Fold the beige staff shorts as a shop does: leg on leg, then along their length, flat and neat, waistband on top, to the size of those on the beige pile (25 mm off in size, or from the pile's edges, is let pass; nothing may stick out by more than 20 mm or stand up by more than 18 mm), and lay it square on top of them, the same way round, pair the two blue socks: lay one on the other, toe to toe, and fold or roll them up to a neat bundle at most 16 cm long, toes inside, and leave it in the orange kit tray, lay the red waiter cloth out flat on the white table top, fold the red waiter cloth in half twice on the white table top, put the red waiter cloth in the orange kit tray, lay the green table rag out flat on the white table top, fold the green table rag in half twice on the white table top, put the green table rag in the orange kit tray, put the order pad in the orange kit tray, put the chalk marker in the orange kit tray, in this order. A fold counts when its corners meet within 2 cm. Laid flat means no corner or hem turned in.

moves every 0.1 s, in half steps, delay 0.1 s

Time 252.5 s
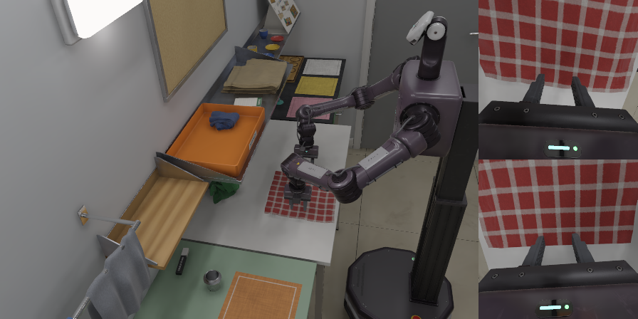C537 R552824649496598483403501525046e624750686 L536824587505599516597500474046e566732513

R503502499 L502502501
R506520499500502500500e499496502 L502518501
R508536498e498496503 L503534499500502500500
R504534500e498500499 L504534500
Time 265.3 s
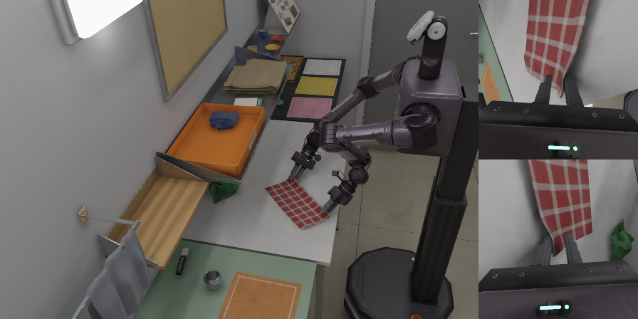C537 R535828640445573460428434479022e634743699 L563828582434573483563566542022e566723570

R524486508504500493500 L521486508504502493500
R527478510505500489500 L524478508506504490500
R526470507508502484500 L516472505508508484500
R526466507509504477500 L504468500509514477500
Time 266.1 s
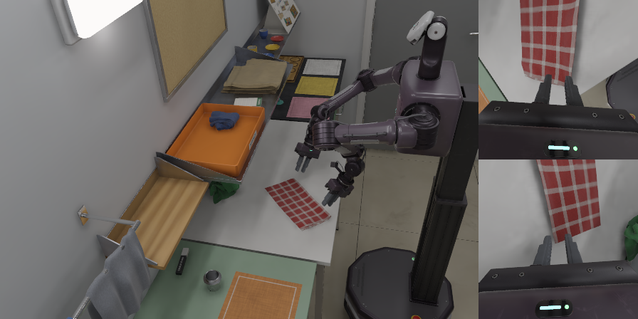C537 R544817643462587470413455480022e633737703 L564817584452588500582545535022e557707551

R514474490504522482500e470490488 L459472491509530482500e506464353
R512478489503520483500 L459476494507528485500e517482374
R507486493502512489500 L473486498504518490500e515496427
L492496497e506498478
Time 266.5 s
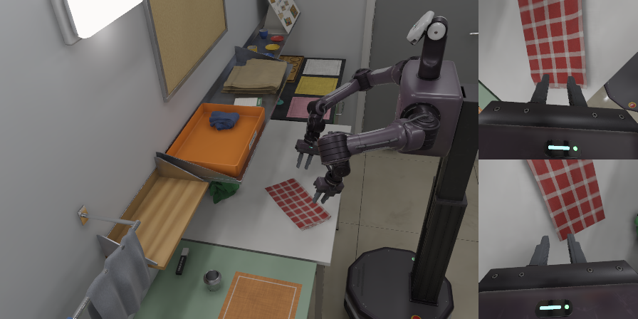C537 R547812641469592478406467493030e628734702 L555812582464592513592533520030e557699520

R502498501
hold
hold
L501500498
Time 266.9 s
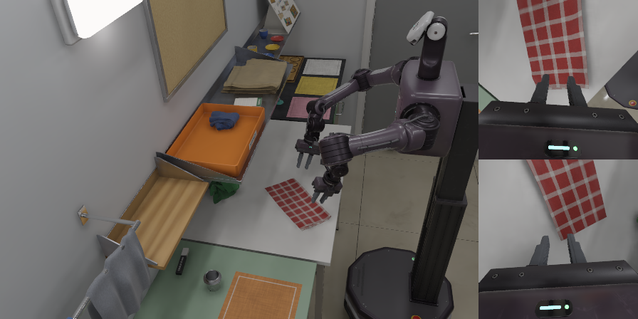C537 R547812642470593478406468493030e627735701 L555812582465593513593532518030e558699518

hold
hold
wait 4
R503500499
hold
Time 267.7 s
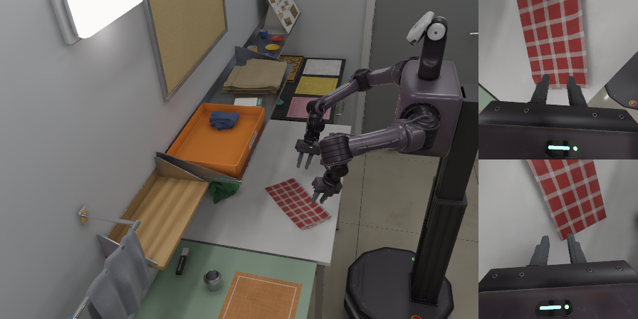C537 R547812641470593478406468493030e627735701 L554812582465593513593532518030e558699518

L502498501
hold
hold
R508496495499512494504 L485498498501512494504e507502469
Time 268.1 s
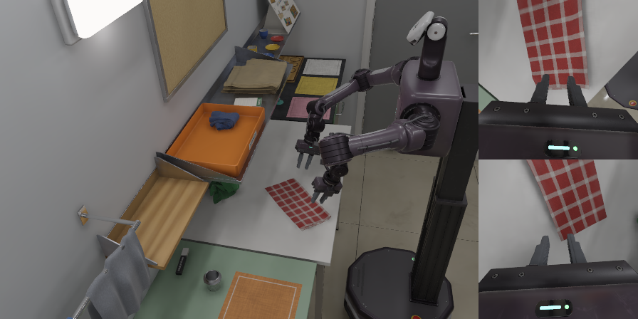C537 R547812641470593478406468493030e627735701 L554812582465593513593532518030e558699518

R512494489497522489508 L466496498502524489508e515504448
R513492480498524487500 L457494497501530487500e515504453
R513494480498526487512 L456494499500532488512e511506467
R511496479496526488500 L456494503499532490500e508508484
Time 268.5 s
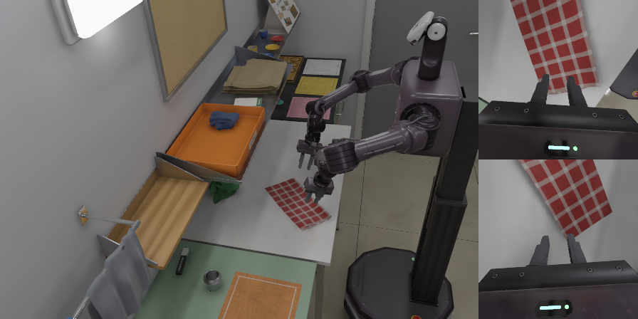C537 R549811638474595481403475508034e625736699 L547811582476595519597525501034e560700510

R514498478495528490504 L458498507497532489505e501514498
R510496476494528491500 L459496510495532490500
R510496473494528491500 L462496512495532490500
R508498472493528493500 L464496513495532492500
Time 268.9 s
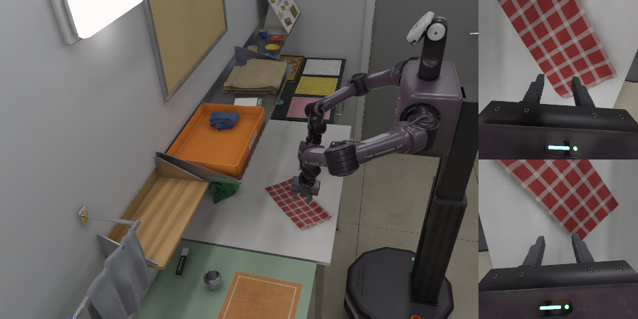C537 R551811633478596482406484530046e622738696 L537811584489597520596516477046e561701509

R506498471493528493500 L465496514494532494500
R506498471491528495500 L471496517493532496500
R505498473491528495500 L474498519493532496500
R502500473491528495500 L477500521491532495500
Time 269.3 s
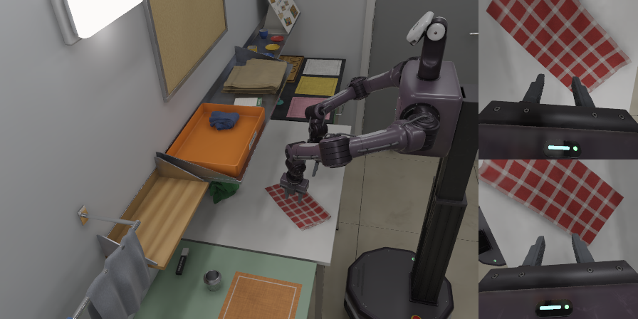C537 R552811627478596481414491550046e620740692 L530810588498598518588510453046e558699518

R498502473492528497500 L478502524490532496500
R496508472491530499500 L481506526491532499500
R496512472491530499500 L487512525491532499500e494518567
R494514472493528500500 L490514527491532499500e498522564
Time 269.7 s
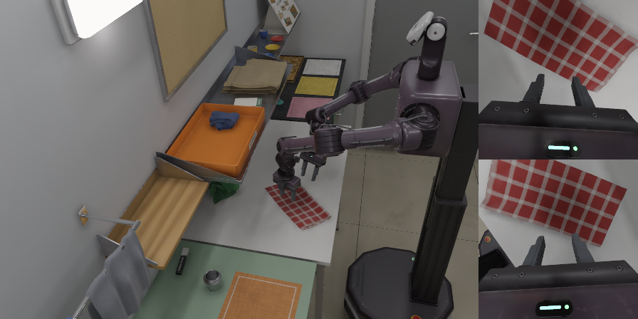C537 R551812621476595480428496569046e620744689 L525812593504599510573504432046e555699531

R492516474493528500500e498516480 L494516525493530500500e502524562
R494520475493528500500 L498520522494528501500e502528553
R492520479496526502500 L501522522496528502500e507526546
R499530483499522502500 L507530516499524502500
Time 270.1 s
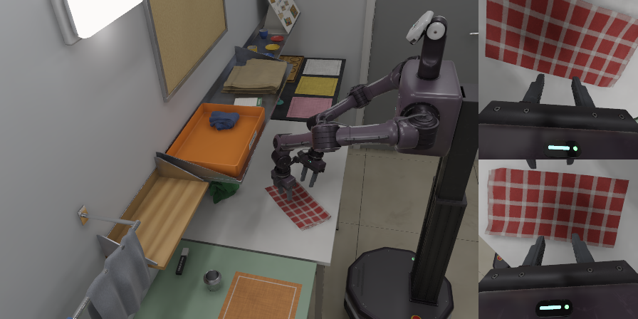C537 R549816615472594481444500583046e620747684 L523816599506600504556500417046e555704543

R497526486500520500500 L504526512500518500500
R499522490500514500500 L503520507500512500500e508524521
R501514494500506500500 L502514504499506502500e507526511
R503506499 L504508500e505518508
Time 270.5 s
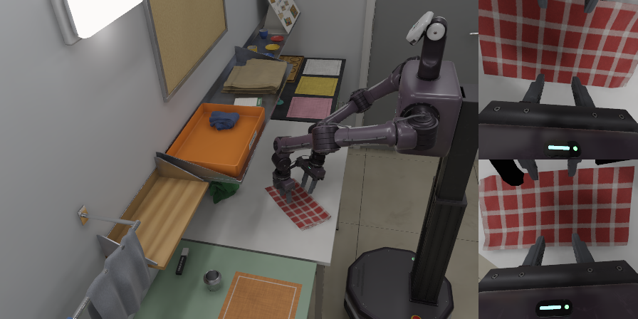C537 R548822613470594484455500589046e620751681 L523822601507600503545500411046e556709549

R503502499 L506502499500502500500e503506507
L503496499
hold
R501500498500502500503 L503500499500500500503
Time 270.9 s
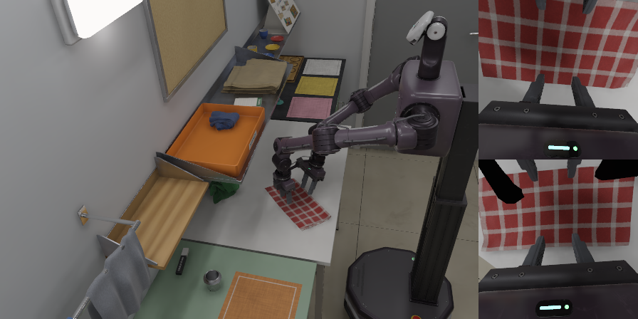C537 R548822613470594484455500589046e620751680 L524822601507600503544500410046e557710549

R498512492501504498500 L502516497500504500500
R495528485503506495500 L501532494502506501500
R496534488503506495500 L499536494
R499532494 L500534496500502500500
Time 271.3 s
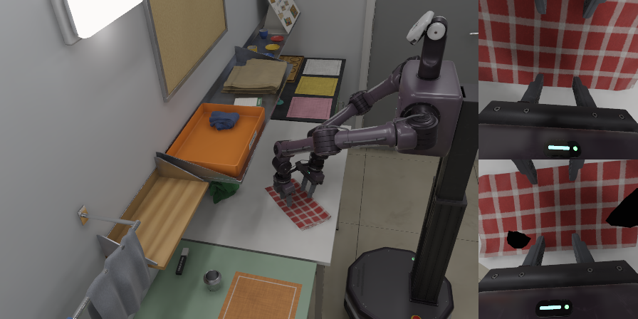C537 R547827611472595487458500591046e619752677 L524827601506600503541500409049e557713550

R502526501 L503526499e511534516
R503518502 L504518500e510530511
hold
R501502498 L504502498500500500497
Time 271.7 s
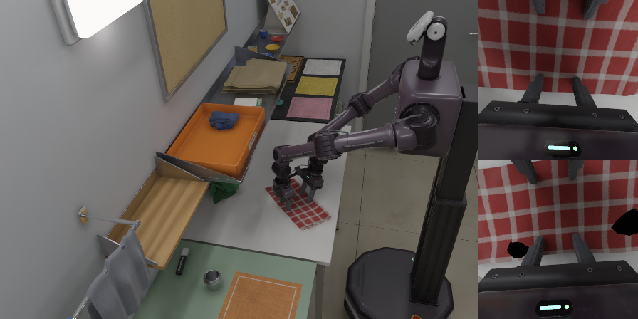C537 R547832611472595487459500591049e619753675 L523832601507600503541500409049e559718552

hold
hold
hold
hold
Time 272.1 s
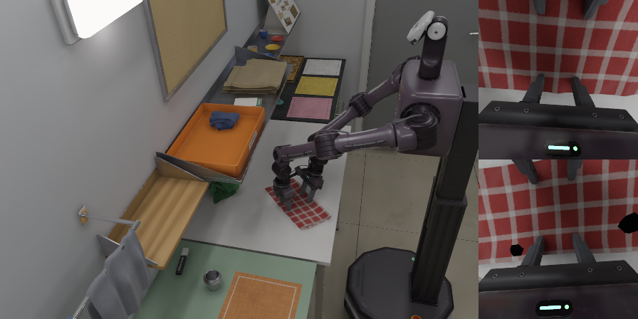C537 R547832611472595487459500591049e619753675 L523832601507600503541500409046e559719552

hold
R503500499500500500490 L504502498500500500493
hold
hold
hold
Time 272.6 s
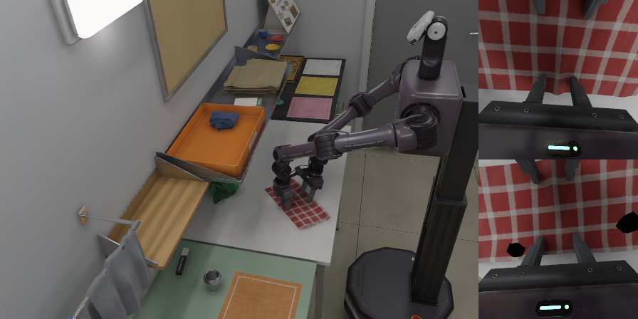C537 R547832611472595487459500591049e619753675 L523832601506600503541500409040e559719552

hold
hold
hold
hold
R502500501500500500492 L504502498500500500490
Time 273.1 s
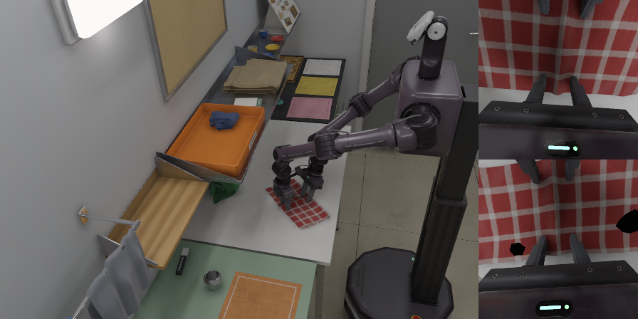C537 R547832610472595487459500591039e619753675 L523832601506600503541500409040e559719552

L504502498500500500490
L504502498500500500490
hold
hold
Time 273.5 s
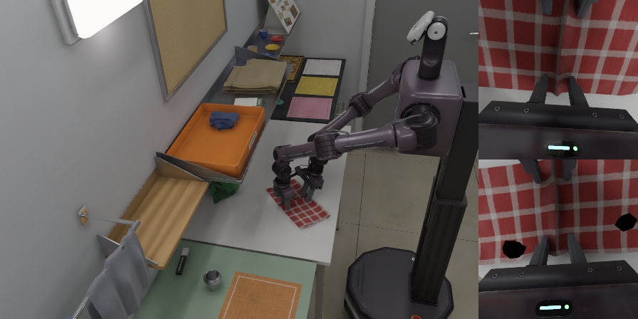C537 R547832611472595487459500591031e619753675 L523832600506600503540500409030e559719552

hold
R501500498500500500492 L504502500500500500493
hold
hold
L504502498
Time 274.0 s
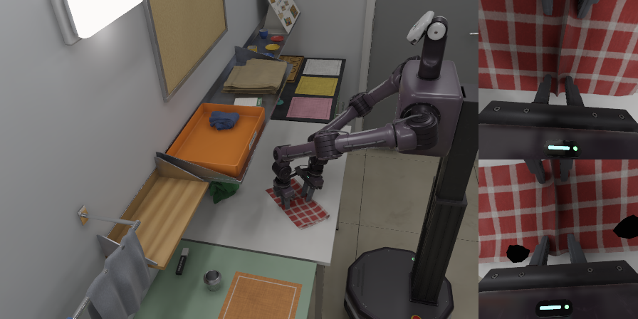C537 R547832610472595487459500591031e619753675 L523832601506600503540500409023e559719552

hold
hold
R502500501500498500490 L504502498500500500490
R502500501500498500490 L504502498500500500490
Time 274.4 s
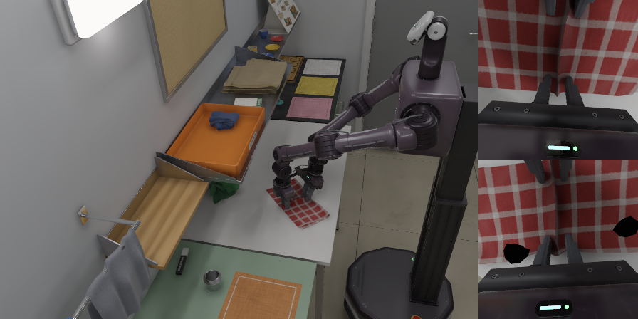C537 R547832610472595487459500591016e619753675 L523832601506600503540500409023e559719552

L504502498500498500490
R501500498
hold
hold
R503500499500500500493 L503502499500500500493
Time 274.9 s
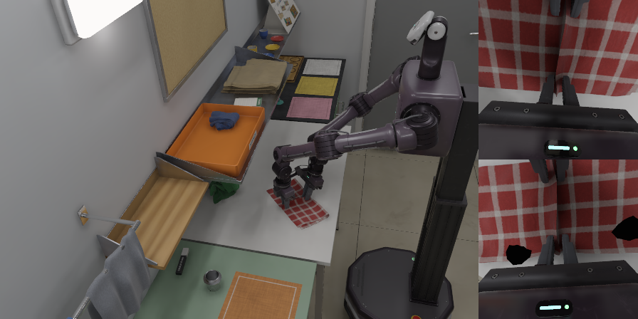C537 R547832611472595487459500591013e619753675 L523832601506600503541500409013e559719552

R503500499500500500493 L503502499500500500493
R500500500500500500495 L506502499500500500495
hold
hold
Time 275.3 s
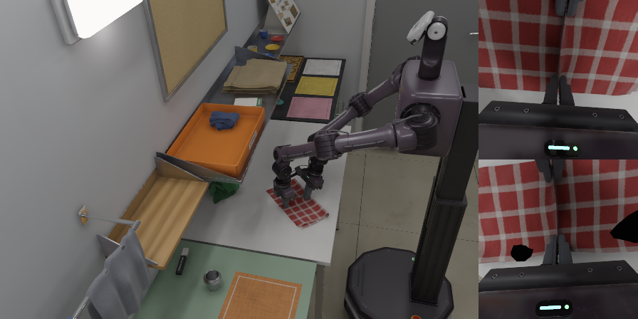C537 R547832610472595487459501591002e619753675 L523832601506600503541500409003e559719552

hold
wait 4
R503496499 L504496498
R503490499 L504488498
R503478499 L503478499
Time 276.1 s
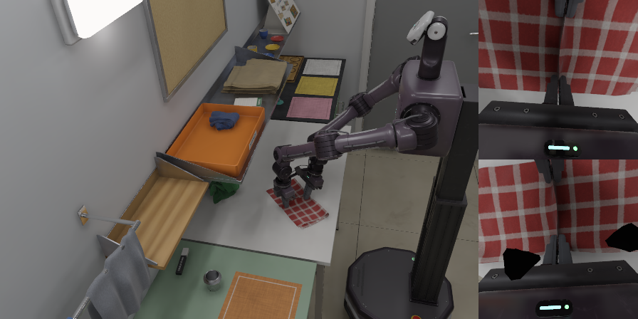C537 R547832610472595487459501591002e619753675 L523832600506600503541500409002e559718551

R503466499 L504466500
R504456500 L506454499
R506448499 L507448497
R506444499502500501500 L507442497
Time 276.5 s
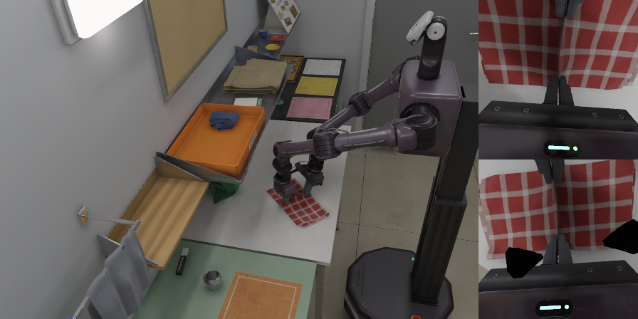C537 R547825610472595487459501591002e618752676 L524825601506600503541500409002e557714548

R504440500e483484501 L507438497
R503438502505500503500e477480500 L506438499506496501500
R504442505510498504500 L507442500510492504500
R503464502508498503500 L507464497508496503500
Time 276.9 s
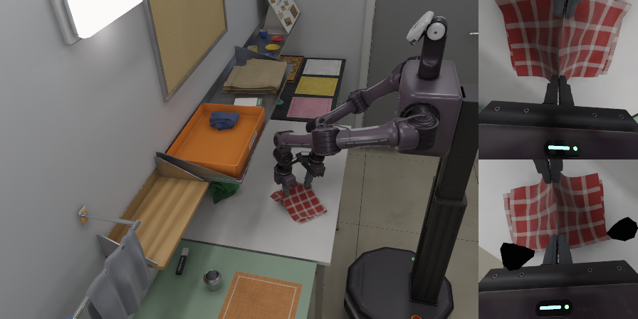C537 R548812611470595489459498591002e616750677 L524812600505600505542503409002e555706541

L504486498
R503498499 L502498501500500500500
R502498501
hold
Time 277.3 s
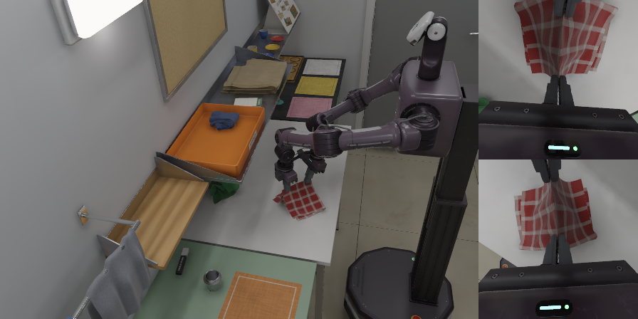C537 R548808611470595492458494591002e614748676 L525808600504600509544506410002e555703537

hold
hold
hold
R502514501498500499500 L500514500498502499500
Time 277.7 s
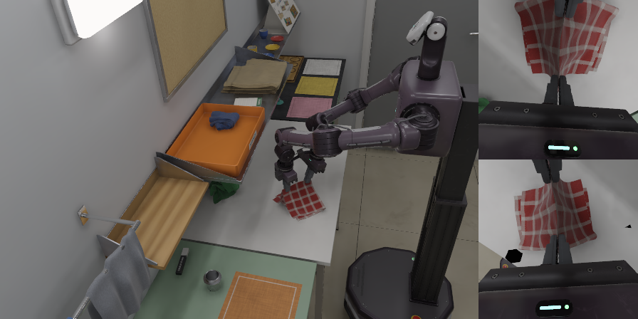C537 R548808611470595492458495591002e614748676 L525808600504600508544506410002e555703537

R500530500495502497500 L499530502495504497500
R501542498492502497500 L501540503492504497500
R502546497492500497500 L499546502494504499500
R501548498496500500500 L500548500496502500500
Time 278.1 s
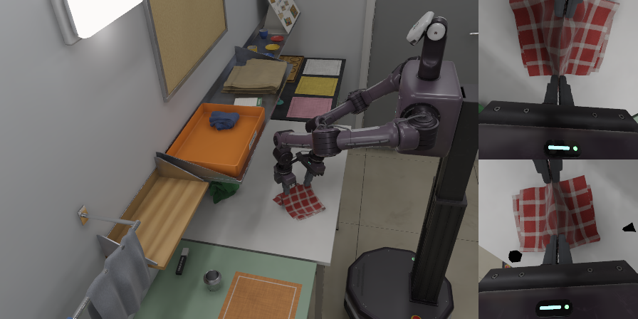C537 R547814610471595489459498591002e616750676 L524814600506600505542502409002e556707542

R500548500 L501548498
R500542500 L499542497
R500534500 L499536497
R500528500 L500528500
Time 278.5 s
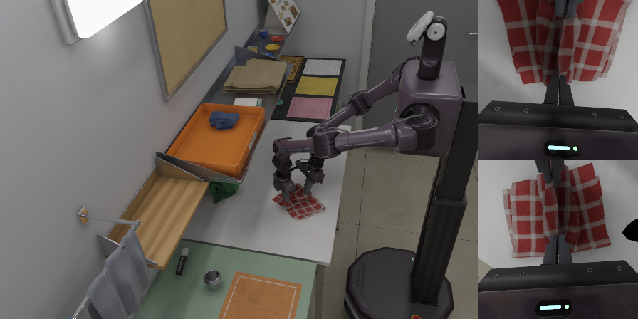C537 R547824610472595487459500591002e618752676 L524824600506600503541500409002e557714548

R502522501 L502522501
R502512501
L503502499
hold
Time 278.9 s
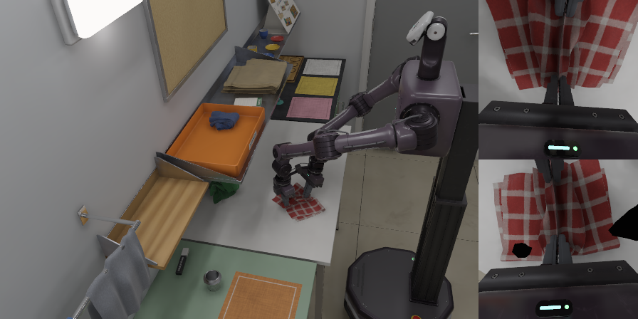C537 R547829611471595487459500591002e619753676 L523830600506600503541500409002e558717550

hold
R503498499500500500516 L503498499500502500515
hold
L503498499500500500500
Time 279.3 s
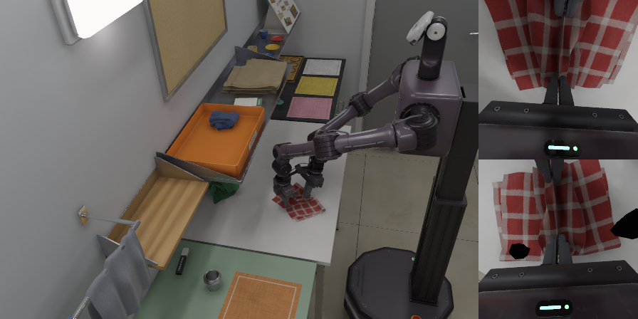C537 R547829611471595487459500591002e619753676 L523830601506600503540500409002e558717550

hold
hold
hold
R502498501500500500506 L503498499500500500507
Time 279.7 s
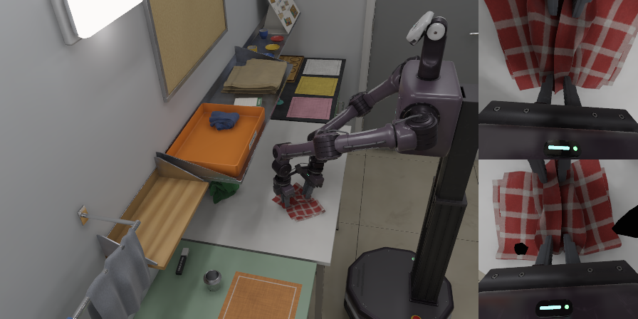C537 R547829611471595487459500591018e619753676 L523830601506600503541500409017e558717550

hold
L504496498
R501488498499500502500 L504486498501500498500
R501476498 L503476499502500497500
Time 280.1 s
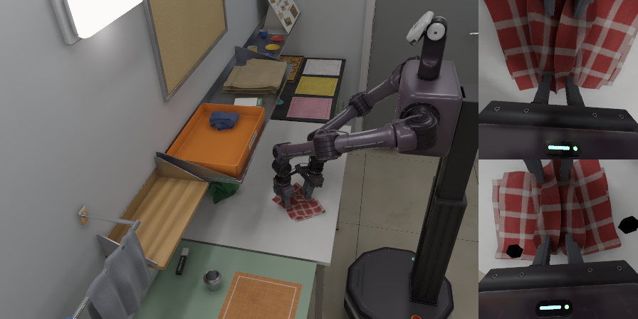C537 R547829611472595487459500591024e619753676 L523829600507600503541500409024e558717550

R502462501501498503500 L501462498501498498500
R503454502499496502500 L502454497500496500500e494468491
R506454506500492500500 L503454495500490500500
R508460510501484498500 L505460491501484498500
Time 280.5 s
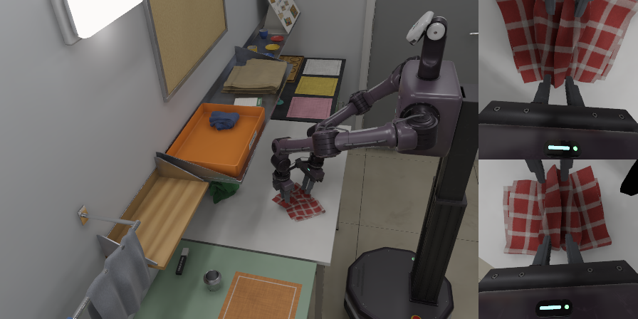C537 R547821611470594485457500590024e619752678 L523821600508600504543500410024e557712547

R508466517502474497500 L508464486502474497500
R509472524502468497503 L512470484502466497503
R510480525502464497500 L515480483502464497500
R509486527502464497506 L518486486502466497506
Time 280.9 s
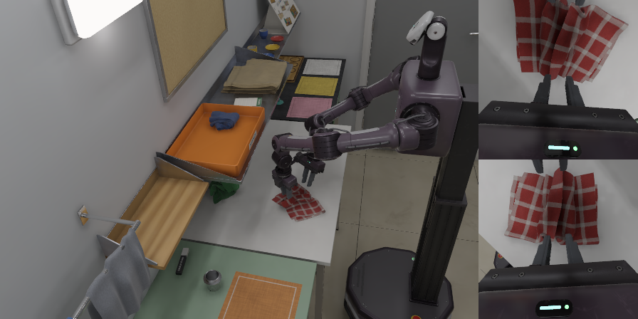C537 R548814615476595481439500579024e618748681 L525814597508599507561500421024e556708539

R508490526502466497500 L520492487502466497500
R506494525504468498503 L523494486502468497503
R507496523504468498500 L526496485501468498500
R505496522503466499503e486476510 L527496486500466500503
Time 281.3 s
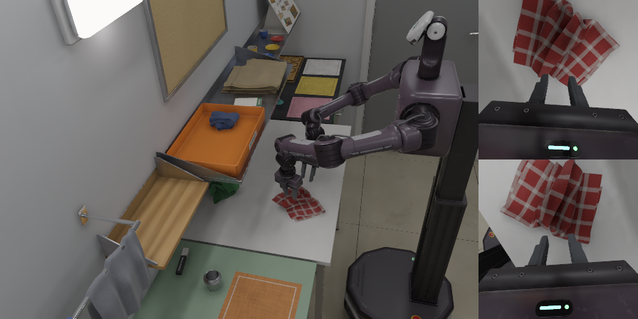C537 R550812621483596478421500561033e617745685 L529812594508599511579500439033e556709530

R504496524503466499500e483468513 L531496488501466498500
R501496524504468498503e479464511 L532496489503468499503
R501496522504468498500e475462506 L534496491503468499500
R500496519503466499503e476464501 L536498492501466498503
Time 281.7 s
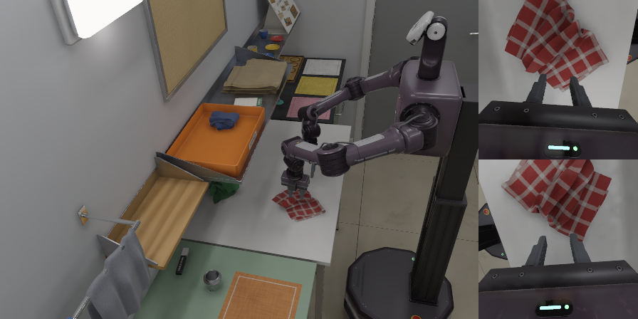C537 R550812626490597477408500539039e614738688 L535812592505599514592500461039e557711521

R497498517503466499500e477470495 L536498494500466500500
R495498516503466499500e475470491 L538498495500468500500
R493498515503466499500e472468488 L537498497503468499500
R492500514504468500500e473474483 L537502497503468499500
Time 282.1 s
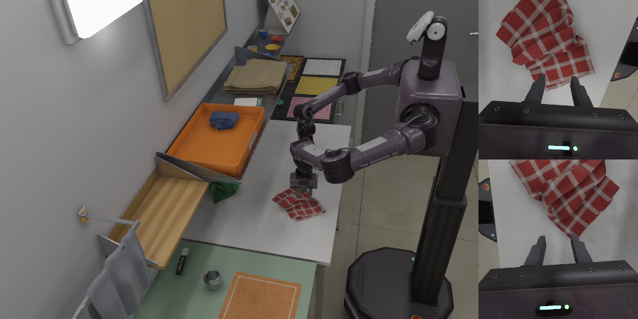C537 R549812630497597477401500513042e610731689 L543811591502599515599500486042e559713515

R493504512506468499500 L539504498500466500500
R492506509506466499500 L538504503500466500500
R489508507504466500500 L539508505503466499500
R488510504503466502500 L539512505502466501500
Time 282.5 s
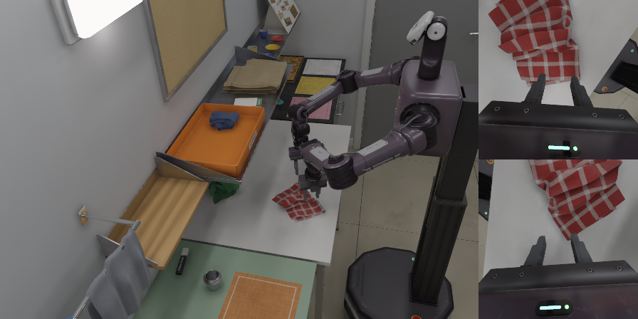C537 R546813632503598480401501487042e605727685 L551813591498599516599500512042e561716511

R487512502503468502500 L536514506500468500500e500514507
R487512499502470501500 L531514507500470500500e498512511
R486518496502472501500 L524518508500474500500
R487522494502478501500 L519522507500478500500
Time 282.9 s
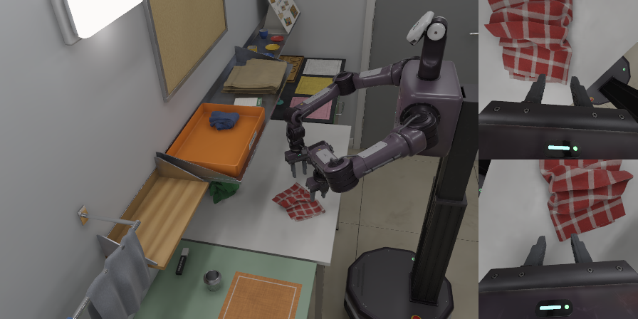C537 R542816632507598483407500464042e600725678 L558816592494599516593500536042e562719512

R490518496500486500500 L513518506500484500500
R497510498500492500500 L508512503500492500500
R501504498
L504500500500498500500
